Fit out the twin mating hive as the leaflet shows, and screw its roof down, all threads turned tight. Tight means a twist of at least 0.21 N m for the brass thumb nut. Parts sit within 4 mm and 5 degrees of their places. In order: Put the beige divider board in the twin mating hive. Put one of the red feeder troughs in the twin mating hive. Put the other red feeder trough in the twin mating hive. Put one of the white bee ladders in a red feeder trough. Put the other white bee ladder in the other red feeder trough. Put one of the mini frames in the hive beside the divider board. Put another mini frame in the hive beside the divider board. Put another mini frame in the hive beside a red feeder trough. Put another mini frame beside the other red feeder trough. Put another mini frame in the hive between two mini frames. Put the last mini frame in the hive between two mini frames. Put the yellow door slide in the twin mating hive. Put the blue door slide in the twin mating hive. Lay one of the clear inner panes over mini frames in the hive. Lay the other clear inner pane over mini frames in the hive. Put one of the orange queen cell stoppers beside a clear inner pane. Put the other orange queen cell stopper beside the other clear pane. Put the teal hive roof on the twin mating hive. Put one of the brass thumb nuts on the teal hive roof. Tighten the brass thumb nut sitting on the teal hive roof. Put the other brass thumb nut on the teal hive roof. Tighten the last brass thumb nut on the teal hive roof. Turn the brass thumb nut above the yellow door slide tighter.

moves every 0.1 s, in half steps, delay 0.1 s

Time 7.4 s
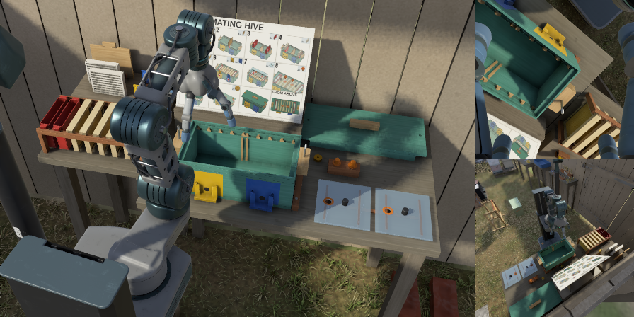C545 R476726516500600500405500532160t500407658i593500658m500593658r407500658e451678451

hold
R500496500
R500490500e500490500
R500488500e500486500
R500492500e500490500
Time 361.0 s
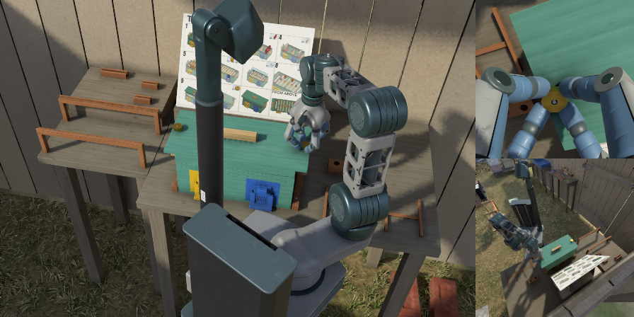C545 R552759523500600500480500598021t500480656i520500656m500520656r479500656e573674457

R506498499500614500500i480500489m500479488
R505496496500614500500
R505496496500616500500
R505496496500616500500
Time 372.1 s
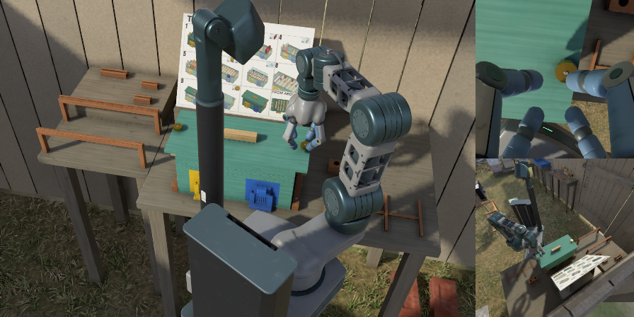C545 R547750518500600500570501429041t500470658i530500657m500530657r469500657e574674451

R452496460500430500500
R454498461499430502500
R452500465499430502500
R452500467499432502500
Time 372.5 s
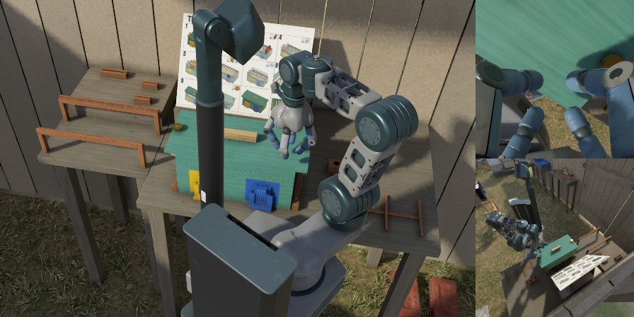C545 R536749509500600500596500473041t500470657i530500657m500530657r470500658e577675450

R452500470500432500500
R455500474500430500500
R455502477497430500500
R457502478497432500500
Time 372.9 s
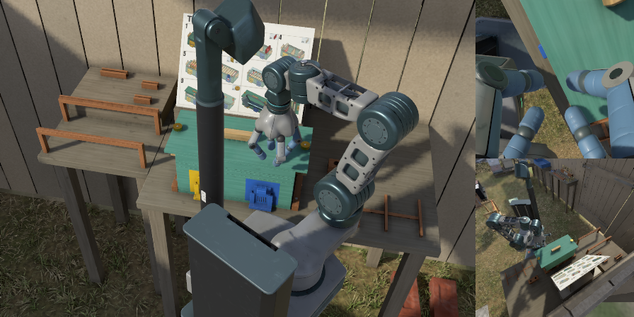C545 R526749502500600501597500524041t500470657i530500657m500530657r470500658e578675452

R455500480499430502500
R455500484500430500500
R457500488500432500500
R457500491499432502500
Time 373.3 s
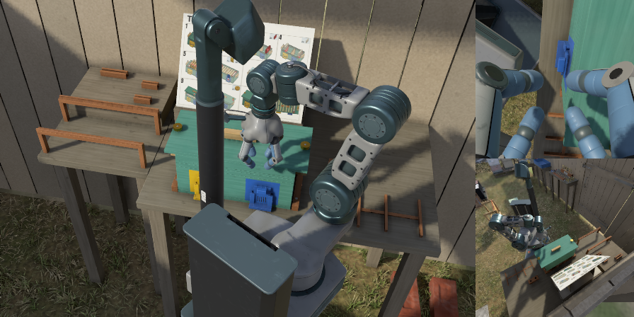C545 R516749498500600500572500569041t500470657i530500657m500530657r470500658e575675457

R459500492499430502500
R459500495500430500500
R460500498500430500500
R460500500500430500500
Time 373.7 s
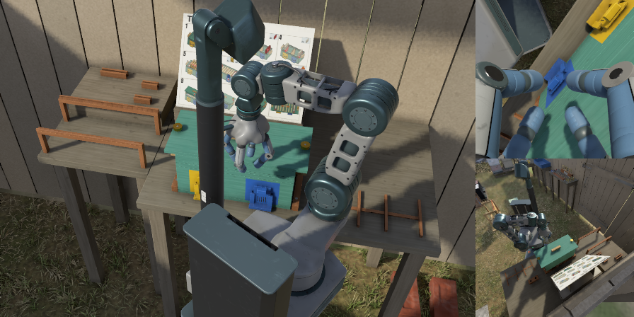C545 R507749497500600500528500596041t500470657i530500657m500530657r470500658e570674462

R460502503499432502500
R461500506499432502500
R462500507500430500500
R461500509502430501500
